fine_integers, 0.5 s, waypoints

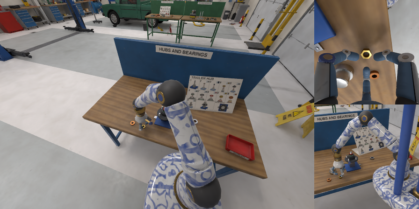R 440 295 36, 0 0 -100, -43 90 0, 37, tips 0 -28 133, 23 13 132, -23 13 132. Base. Camera 19 156 759, 67 4 -75, 6 -100 0
43983,29458,3556,-6990,30600,-13,3746,0,-2751,13258,2300,1267,13214,-2306,1292,13232,0,0,0

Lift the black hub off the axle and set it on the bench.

43989,29378,7698,-6733,30683,11,3810,0,-2831,13265,2357,1319,13236,-2319,1313,13225,6,21,0
